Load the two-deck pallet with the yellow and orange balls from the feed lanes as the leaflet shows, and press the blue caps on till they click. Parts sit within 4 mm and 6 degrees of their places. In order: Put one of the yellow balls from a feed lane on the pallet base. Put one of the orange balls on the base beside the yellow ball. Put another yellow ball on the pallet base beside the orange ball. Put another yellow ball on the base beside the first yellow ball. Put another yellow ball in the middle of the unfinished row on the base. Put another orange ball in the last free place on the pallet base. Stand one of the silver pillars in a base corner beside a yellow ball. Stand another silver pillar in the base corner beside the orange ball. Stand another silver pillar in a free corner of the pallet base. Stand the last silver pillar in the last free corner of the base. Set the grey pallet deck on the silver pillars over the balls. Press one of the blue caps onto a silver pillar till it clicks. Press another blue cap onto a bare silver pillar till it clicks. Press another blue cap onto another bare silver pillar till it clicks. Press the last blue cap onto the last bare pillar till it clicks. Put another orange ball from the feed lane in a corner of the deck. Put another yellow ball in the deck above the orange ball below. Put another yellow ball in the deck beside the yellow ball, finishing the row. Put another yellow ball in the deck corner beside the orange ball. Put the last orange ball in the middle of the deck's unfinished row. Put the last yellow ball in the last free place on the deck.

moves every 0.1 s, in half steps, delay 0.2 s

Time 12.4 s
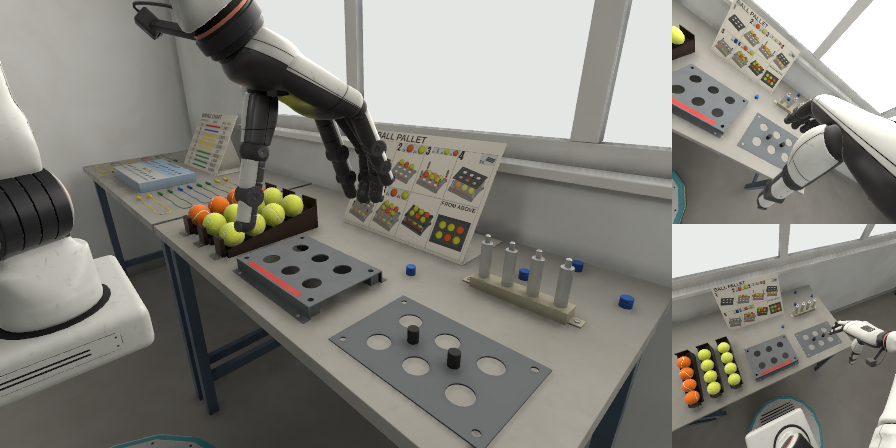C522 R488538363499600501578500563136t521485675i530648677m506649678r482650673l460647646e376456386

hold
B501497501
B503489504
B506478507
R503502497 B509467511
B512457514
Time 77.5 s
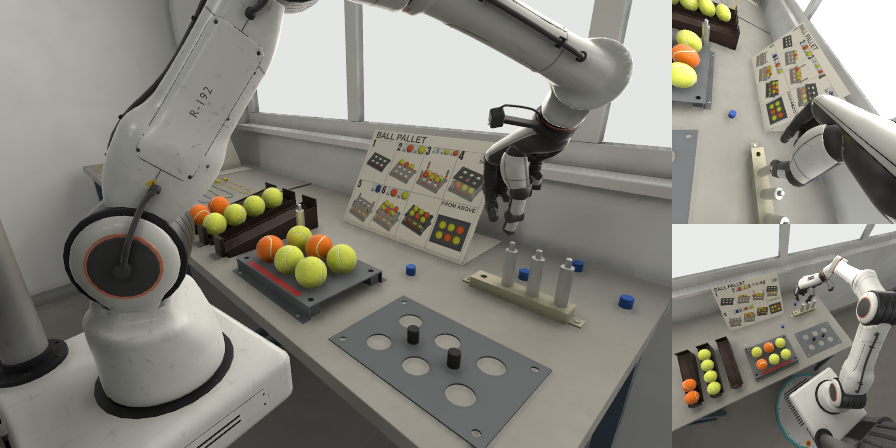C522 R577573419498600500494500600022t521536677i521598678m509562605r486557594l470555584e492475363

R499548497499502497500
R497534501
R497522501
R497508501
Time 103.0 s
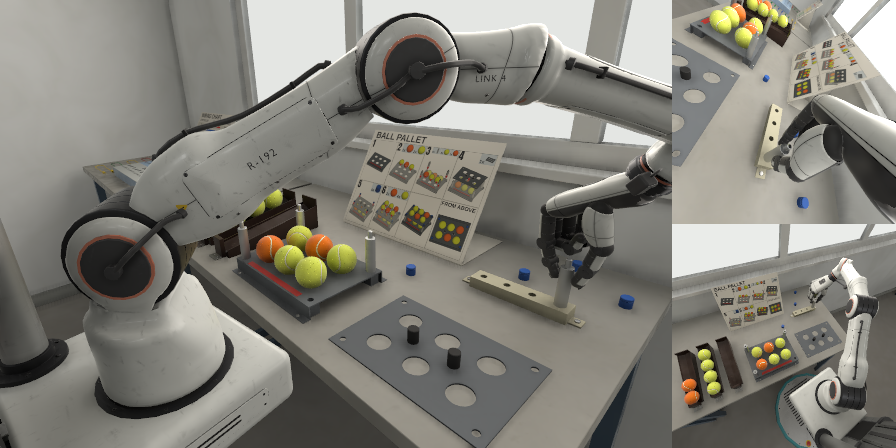C522 R596587399500600500453500588006t521546676i523584678m509562603r486557592l470555583e516501360

R490462501500498500500t502516495m500500495r500500496l501501497
R473452502m500500496r500501496l501501497
R447454505500496500500m500500496r500501496l500501497
R419466506499492502500m500500496r500501496l500501497
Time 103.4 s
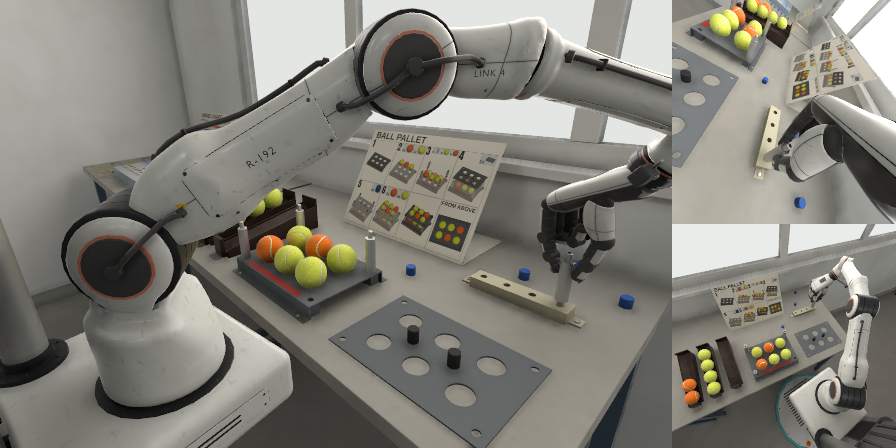C522 R594582399500600500452500588005t521547676i522584677m509562597r486557587l470557578e513497360

R399478508499490502500m500500496r500501496l500501497
R393484509499492502500m500501496r500501497l500501497
R393488509501492503500r499501497
R390490510501490503500m500502498r499502498
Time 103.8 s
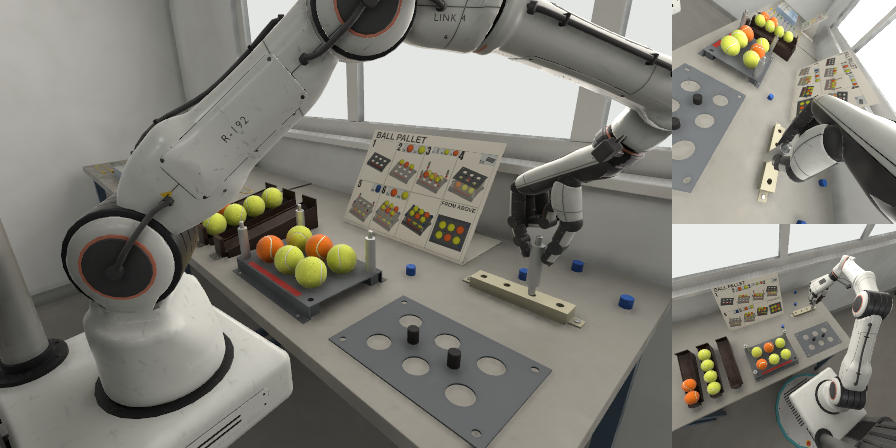C522 R576576401501600500447501585005t521547676i522584678m509562592r486558582l469559574e498479360

R389490509501490503500
R391490508500490504500
R390494510500490504500
R392494511500490504500
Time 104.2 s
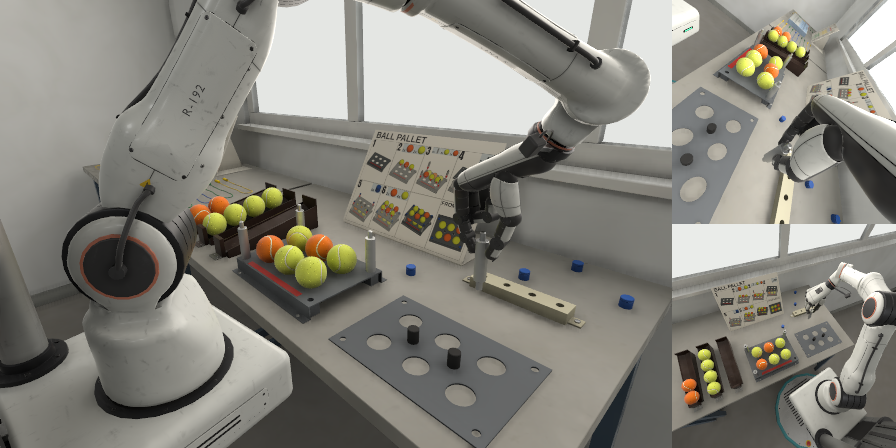C522 R553574402501600500442501581006t521547676i522584678m510564589r486560580l469559573e481467359

R393494509500490504500
R390494507499490502500
R391494508501490503500
R390496510501490503500
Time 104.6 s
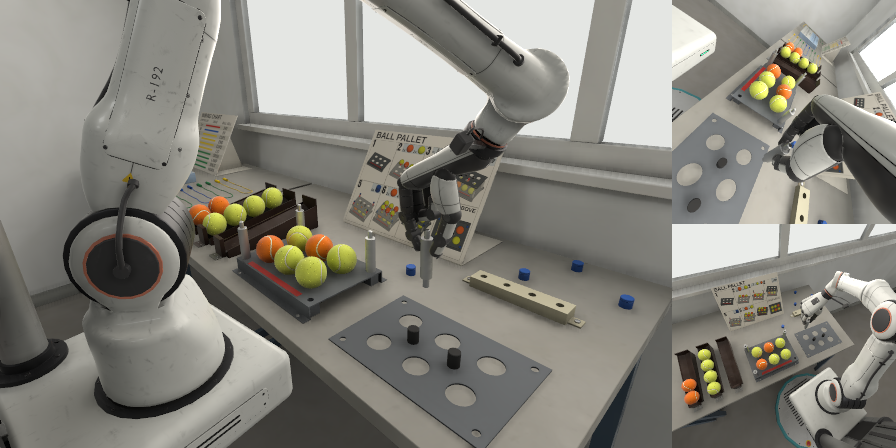C522 R529573404501600500436501576006t521547676i522584678m510564589r486560580l469559573e464460357

R393498509500492504500
R393500509500492504500
R396500508501490503500
R405502509501490503500
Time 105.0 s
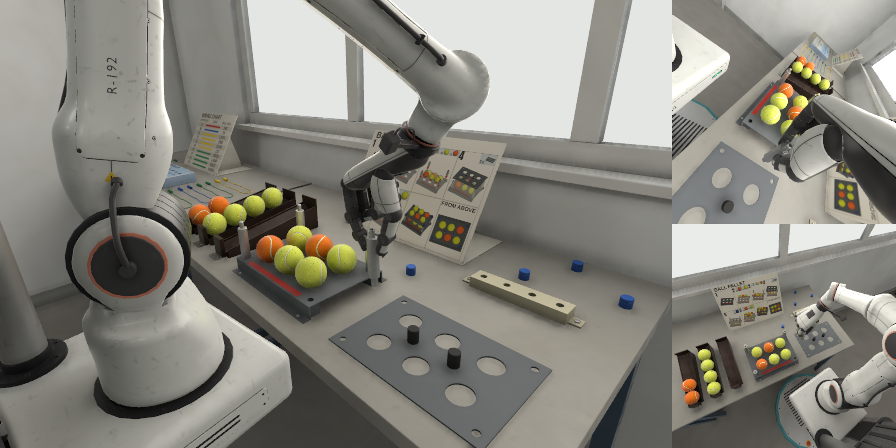C522 R505573406501600499431501572006t521547676i522584678m510564589r486560580l469559573e446456353

R416506507500492504500
R433512505
R453514504502496504500
R476518501
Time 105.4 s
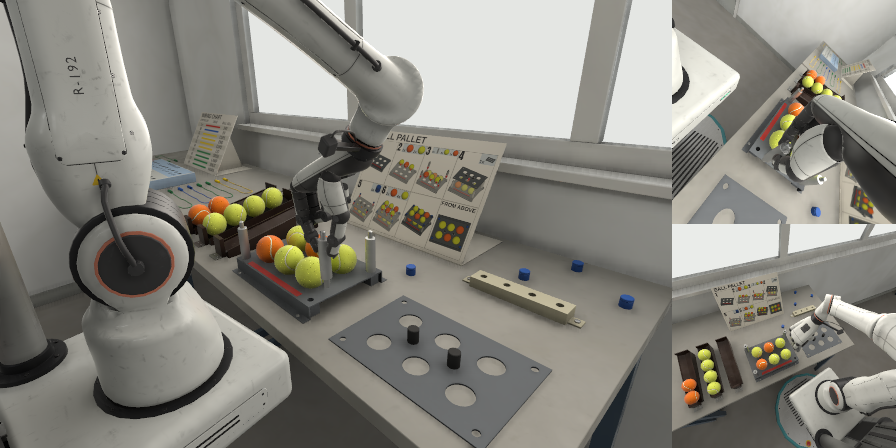C522 R485574407501600499426502567006t521547676i522584678m510564589r486560580l469559573e435456348

R493518500
hold
hold
R500498500
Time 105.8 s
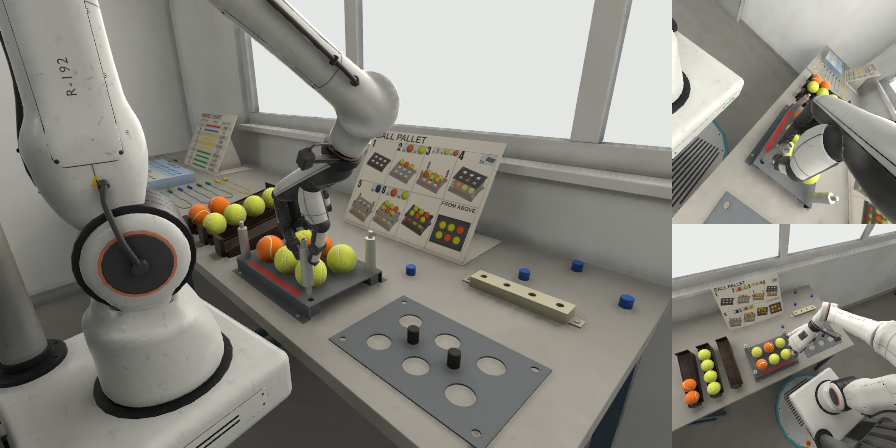C522 R480578408500600499425500566006t521547676i522584678m510564589r486560580l469559573e435456348

hold
hold
hold
R503500499
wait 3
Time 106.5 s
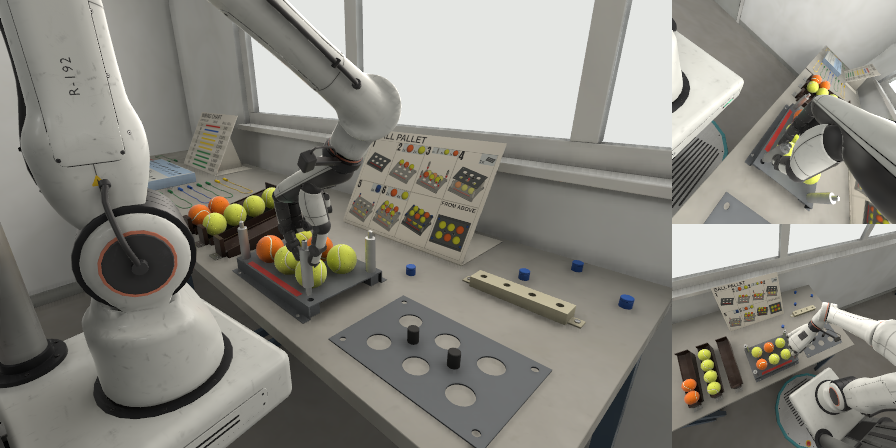C522 R481578408499600500425500566006t521547676i522584678m510564589r486560580l469559573e436456348

R501500498
R501506498
R500510500
R500510500
R500508500
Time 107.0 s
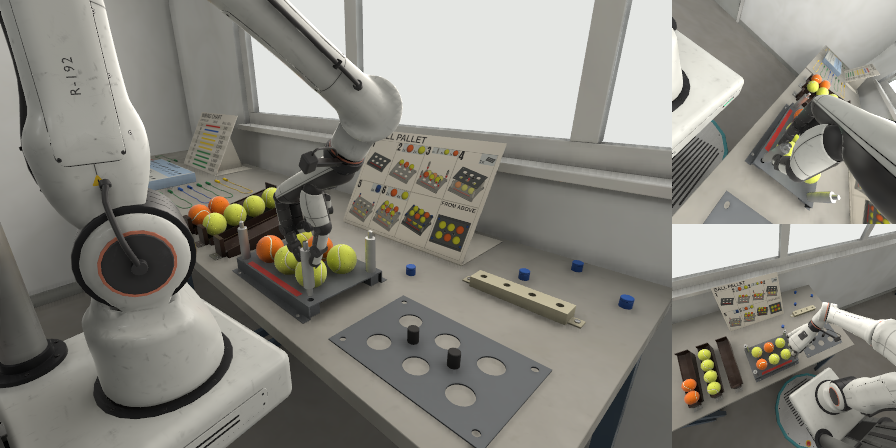C522 R481579408499600500425500566006t521547676i522584678m510564589r486560580l469559573e436456349

R500508500
R500508500
R501508498
R501508498
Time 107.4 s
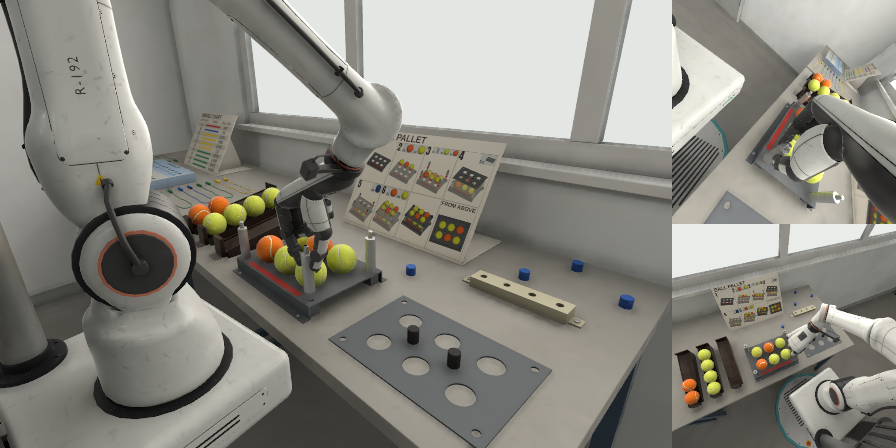C522 R481581408499600500425500566006t521547676i522584678m510564589r486560580l469559573e438456349

R498508499
R498508499
R500508500
R501508498
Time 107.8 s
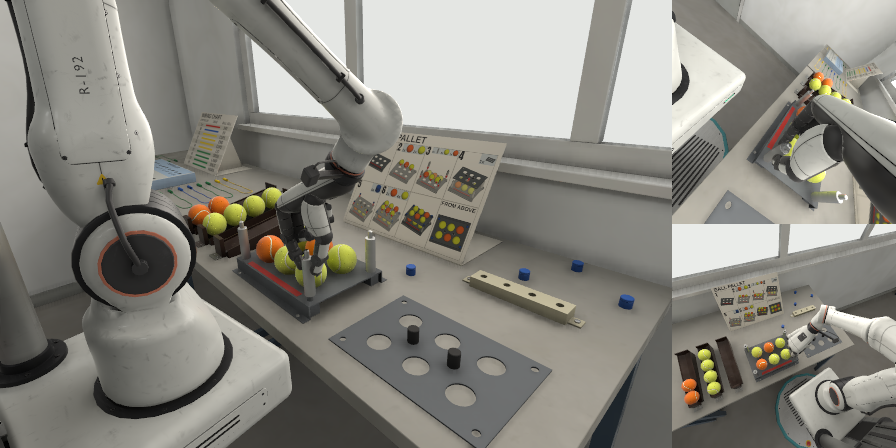C522 R481583408499600500425500566006t521547676i522584678m510564589r486560580l469559573e439456350

R501508498
R500506500
R500504500
hold
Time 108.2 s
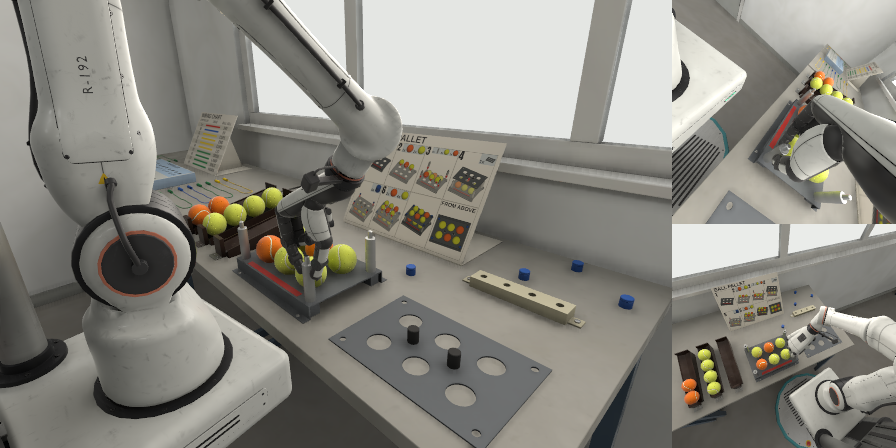C522 R481585408499600500425500566006t521547676i522584678m510564589r486560580l469559573e441456351

hold
Rt502514496i502486496r500501499
Rt501506498i501494498
Rt500499500i500500499r500499500
Rt500499500i500501500r500499500
Rt500499500i500502500
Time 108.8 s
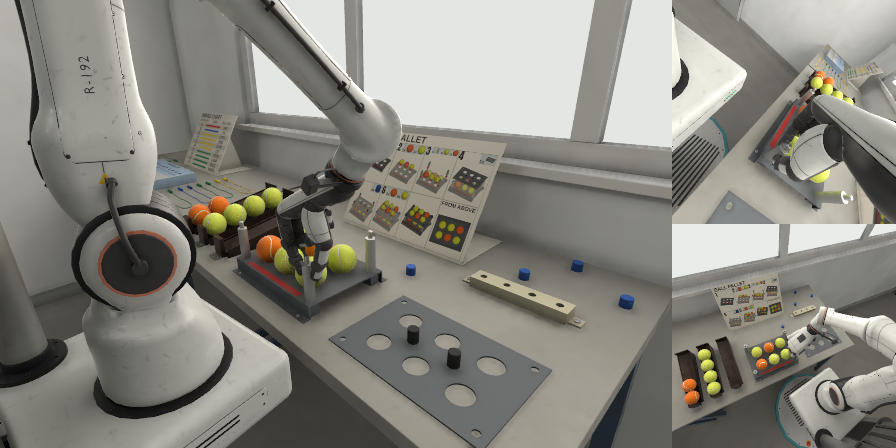C522 R481586408499600500425500566007t521546676i522585678m510564589r486561579l469559572e441456351

Rt500498500i500502500
Rt500497500i499503500
Rt500497500
Ri499504500m500501504r500498503l500499502
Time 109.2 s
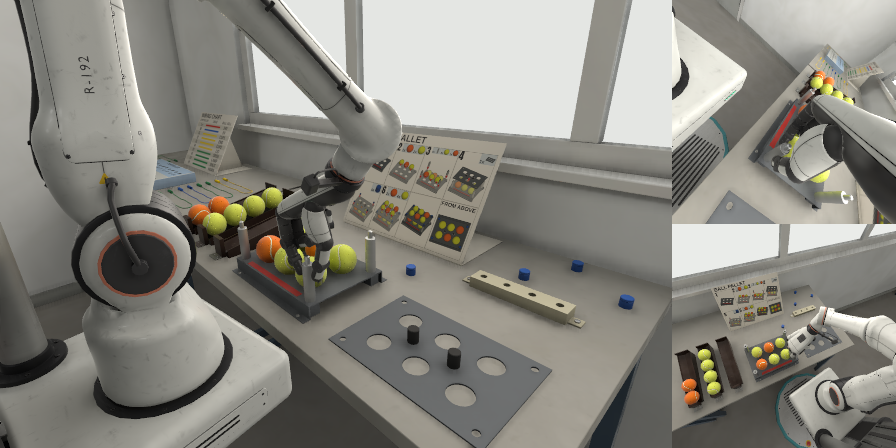C522 R481586408499600500425500566012t521543676i522588678m510564589r486560580l469559572e441456351

Rm500498509r500498509l501497508
Rt500499500m500495509l500498505
R500492500t500494500i500505500m499498508
R500482500m499502505r500500503l500500502
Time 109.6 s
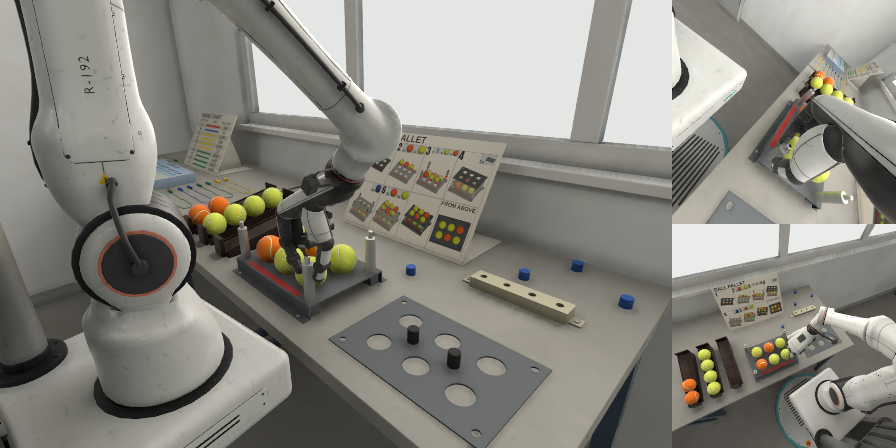C522 R481586408499600500425500566014t521541676i521592678m510561597r486557588l469556579e441456351

R501470498m499502505r500500503
R501460498i500502500r500500503l501500502
R505450496499502502500t501493500i500506500r500500503l501500502
R511440493496502502500t501488500i500511500m500500502l501500502
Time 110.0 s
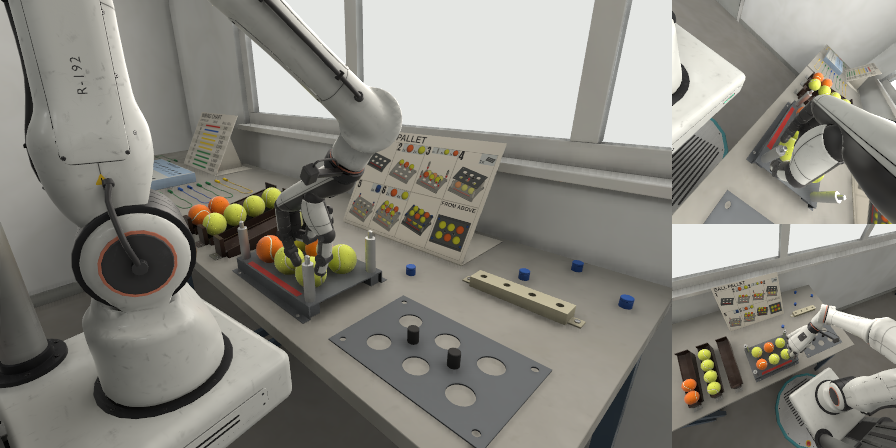C522 R481580408500600500425500566023t521536676i522598678m509562604r486557591l469556581e436456349

R528444482495502504500t500484500i499515500l500500502
R546458472494504506500t500483500i500517500r500500501l500500502
R560480464494504506500t500483500i500517500
R566500461494504506500t500483500i500517500l501499501
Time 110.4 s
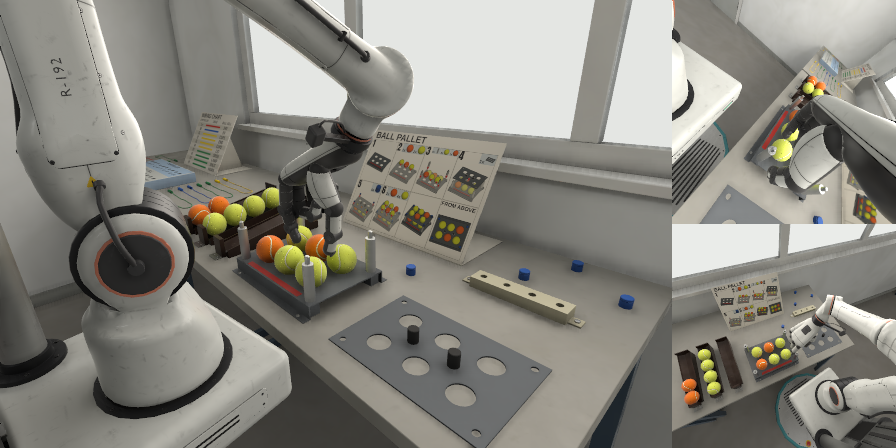C522 R487568404498600498427499568049t521519676i521615678m509562606r486557594l469556583e434456348

R568516460493504507500t500485500i500514500l501499501
R566526459491504506500
R565532460492504505500
R562534461493502503500
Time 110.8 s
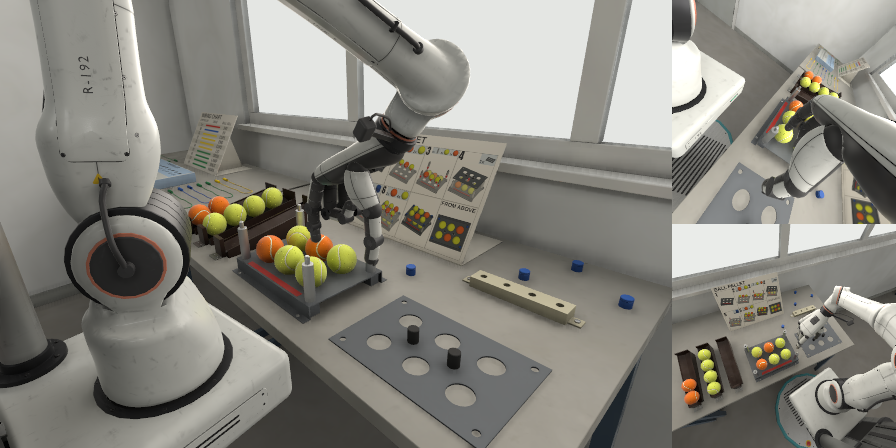C522 R499569397493600495429498570076t521500676i521633678m509562606r486557594l470555585e444456352

R562536461493502503500
R561538463493504503500
R561540463493504503500
R557538465494504501500
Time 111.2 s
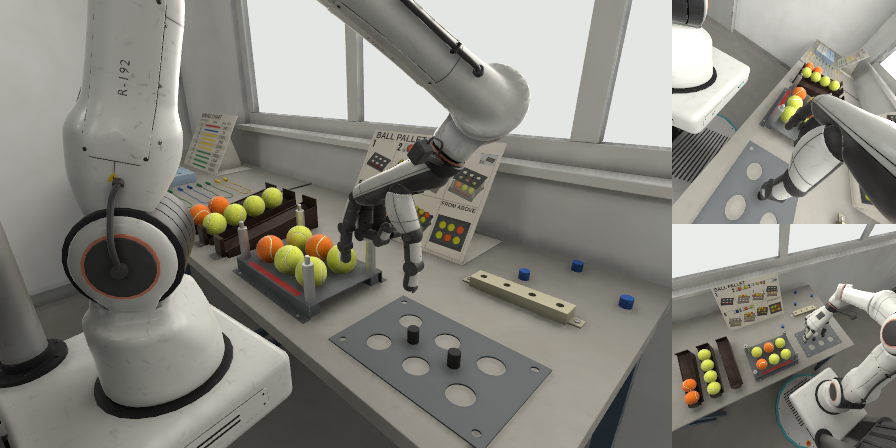C522 R515578387488599491431498572079t521498676i521635678m509562606r486557594l470555585e464460355

R551536468494502501500
R544534471496502500500
R539532475496502500500
R533528478496502500500
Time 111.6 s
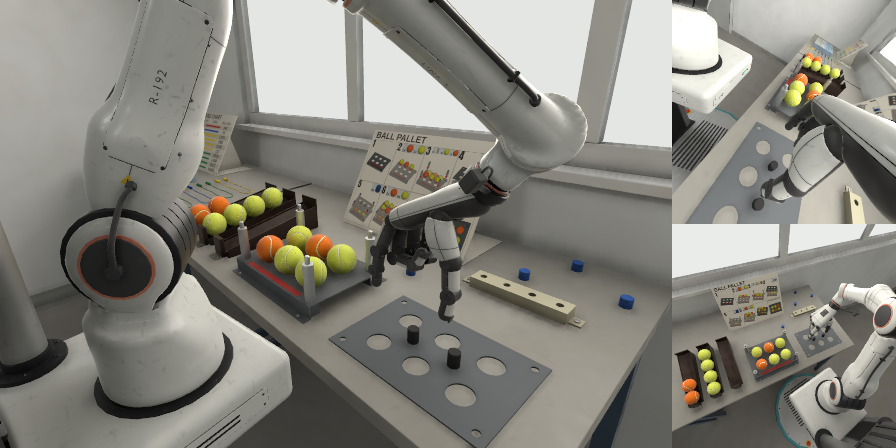C522 R526585380485598488433498574079t521498676i521635678m509562606r486557594l470555585e478465355

R526526485
R517522487498500499500
R510518492
R505514496498500499500
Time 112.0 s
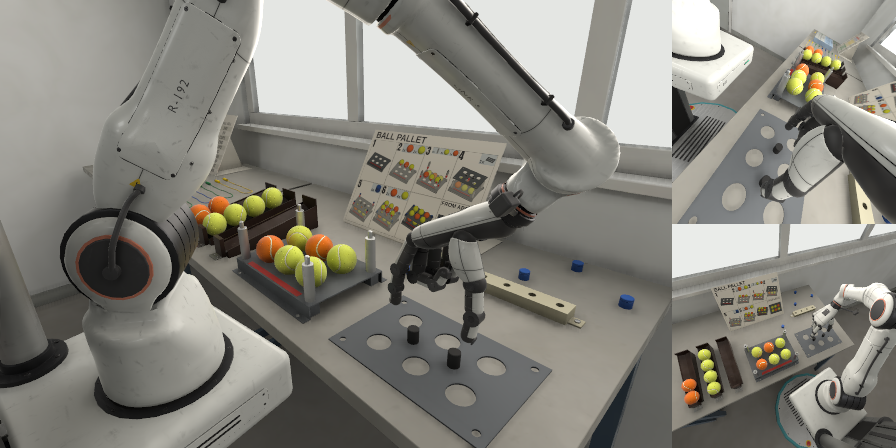C522 R532591377484598486434499575079t521498676i521635678m509562606r486557594l470555585e485469355

R501508498
hold
hold
hold
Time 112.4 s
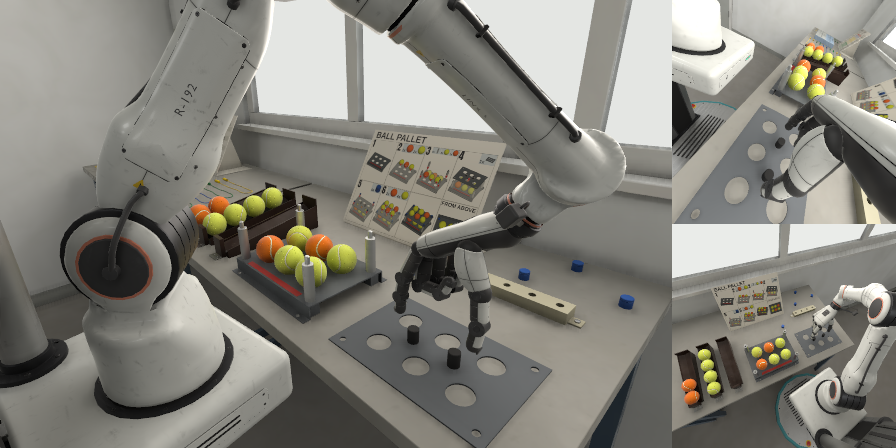C522 R533593376484598486434500575079t521498676i521635678m509562606r486557594l470555585e487470355

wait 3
R497498501
hold
hold
R498508499
R500518500
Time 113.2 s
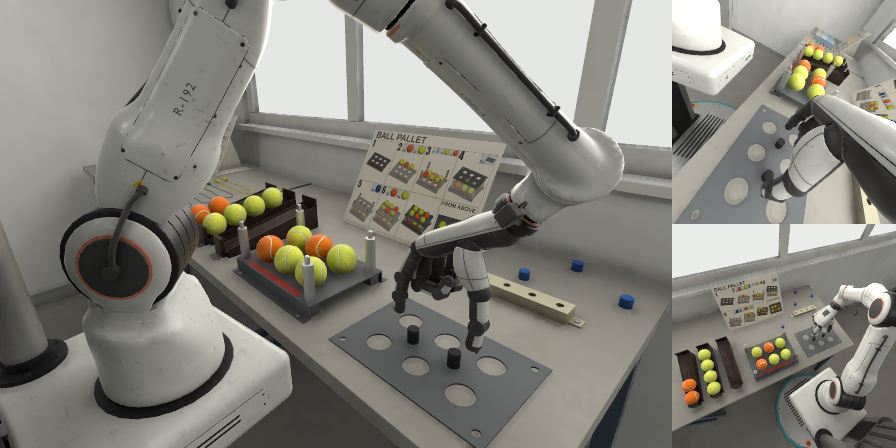C522 R533593376484598486434500575079t521498676i521635678m509562606r486557594l470555585e487470355

R501526498
R500526500
R498524499
R498522499
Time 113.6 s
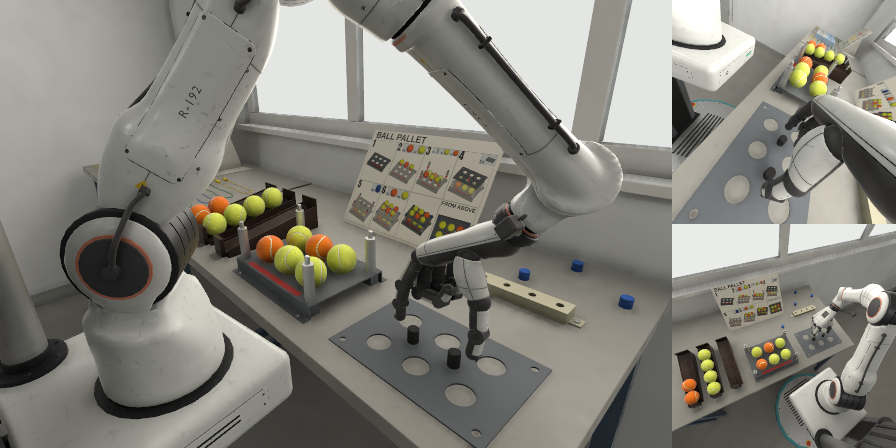C522 R533598376484598486434500575079t521498676i521635678m509562606r486557594l470555585e490472355

R498518499
R498512499
R499504502
R499500502
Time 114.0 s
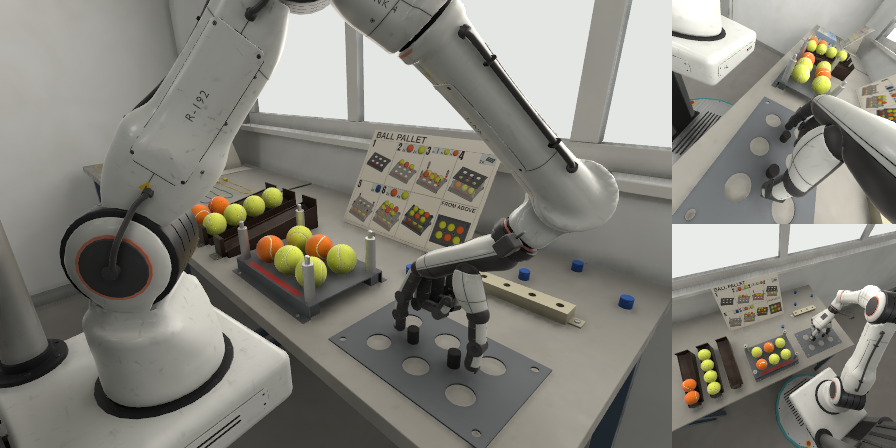C522 R533603376484598486434500575079t521498676i521635678m509562606r486557594l470555585e492474356

hold
R498498499t500505500i500497500
Rt500511500i500491500
Rt500513500i500488500
Rt500507500i500495500
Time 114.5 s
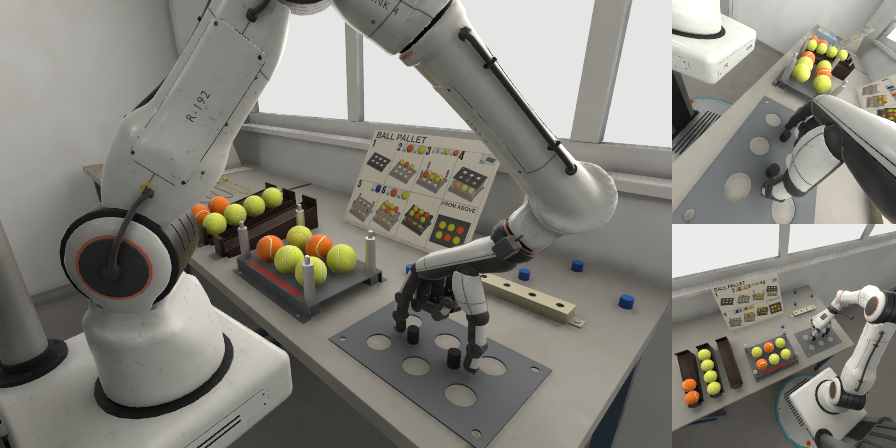C522 R533603376484598486434500575072t522503676i522630678m509562606r486557594l470555585e492474356

Rt500501500
Rt500511501i500490501m500500498r500500498l500500499
Rt501522500i501478500m500499495r500500496l501500496
Rt501531498i502470498r500500496
R498498499t502532497i502470497m500500495r500500496l501501496
R497484501m500500495r500500496l501501496
